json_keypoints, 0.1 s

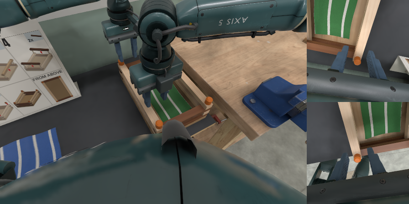R 350 32 171, 0 0 -100, 58 -81 -1, 40. L 525 149 171, -1 0 -100, -58 82 1, 40. Base. Head 7 55. Camera 102 8 504, 58 7 -81, 12 -99 0
{"right": {"points": [350.1, 31.0, 290.8, 332.2, 56.1, 171.0, 367.2, 7.1, 170.7]}, "left": {"points": [525.8, 148.9, 290.8, 507.2, 173.5, 170.9, 542.1, 124.3, 170.6]}, "base": [0.0, 0.0, 0.000], "head": [0.119, 0.951]}

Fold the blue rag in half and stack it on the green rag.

{"right": {"points": [349.7, 31.3, 291.0, 331.8, 56.3, 171.2, 366.8, 7.2, 170.9]}, "left": {"points": [525.3, 149.1, 291.0, 506.8, 173.6, 171.1, 541.7, 124.4, 170.9]}, "base": [-16.7, 18.6, 0.000], "head": [0.117, 0.950]}
